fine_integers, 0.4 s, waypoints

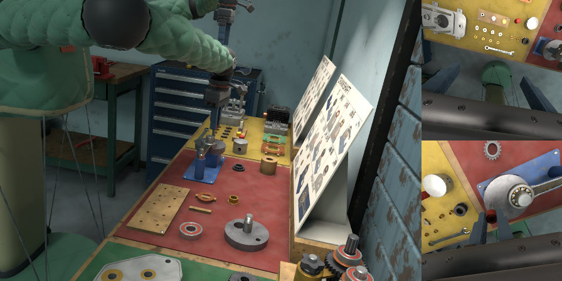R 679 -35 122, 0 -1 -100, -19 -98 1, 18. L 635 226 362, 0 0 -100, 0 -100 0, 110. Base. Camera 847 -1135 475, -15 93 -35, 97 20 11
67887,-3480,12152,31223,-2916,-9,1799,63465,22605,36195,-31407,-22,32,11000,0,0,0

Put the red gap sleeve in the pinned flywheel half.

67867,-3454,11090,31233,-2915,1,1349,63466,22607,36195,-31410,-20,30,11000,-2,-6,-5
